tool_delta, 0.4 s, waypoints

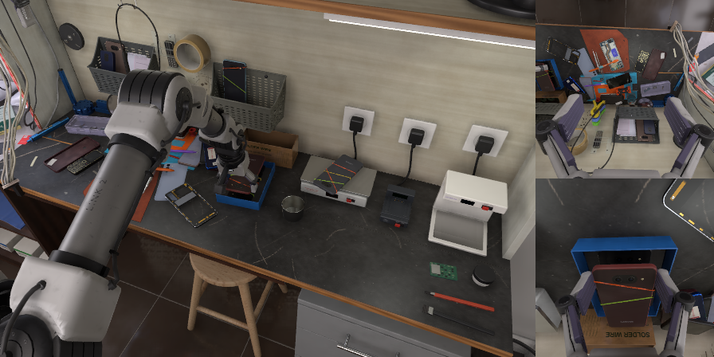R -97 781 778, 7 98 20, -96 1 27, 74. L -550 332 825, 0 100 0, -93 0 38, 96. Camera 1598, -2 70 72, 100 2 0

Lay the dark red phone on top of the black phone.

R507500519499499500486 L500500500500500500500
